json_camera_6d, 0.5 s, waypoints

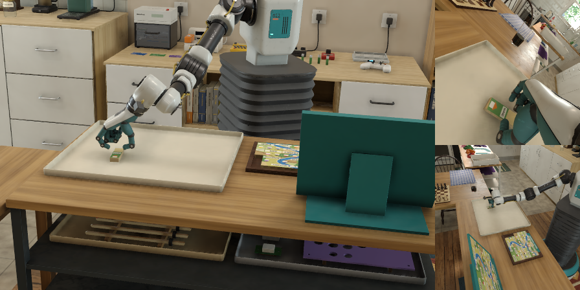R -311 16 1873, -3 93 35, -100 -5 3, 23, tips 16 20 107, 16 74 108, 6 43 74, -10 40 66, -22 39 60. Base. Camera 708, 3 -94 -35
{"arm": {"position": [-0.311, 0.016, 1.873], "rotation": [-0.048, 0.352, -0.935, -0.998, -0.046, 0.034], "gripper": 0.023, "thumb": [0.016, 0.020, 0.107], "index": [0.016, 0.074, 0.108], "middle": [0.006, 0.043, 0.074], "ring": [-0.010, 0.040, 0.066], "little": [-0.022, 0.039, 0.060]}, "base": [0.000, 0.000, 0.000]}

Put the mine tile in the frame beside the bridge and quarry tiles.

{"arm": {"position": [-0.311, 0.033, 1.880], "rotation": [-0.044, 0.356, -0.933, -0.999, -0.046, 0.029], "gripper": 0.023, "thumb": [0.016, 0.020, 0.107], "index": [0.016, 0.073, 0.108], "middle": [0.006, 0.043, 0.074], "ring": [-0.010, 0.040, 0.066], "little": [-0.021, 0.039, 0.060]}, "base": [0.000, 0.000, 0.000]}
